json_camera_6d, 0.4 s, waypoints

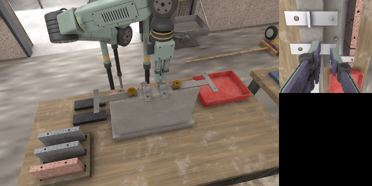R 70 -66 590, 4 66 75, -19 -73 65, 16. Base. Camera 711, -4 -66 -75
{"arm": {"position": [0.070, -0.066, 0.590], "rotation": [-0.981, 0.166, -0.097, -0.189, -0.732, 0.655], "gripper": 0.016}, "base": [0.000, 0.000, 0.000]}

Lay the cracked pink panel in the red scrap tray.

{"arm": {"position": [0.036, -0.114, 0.651], "rotation": [-0.981, 0.169, -0.093, -0.189, -0.734, 0.652], "gripper": 0.042}, "base": [0.000, 0.000, 0.000]}
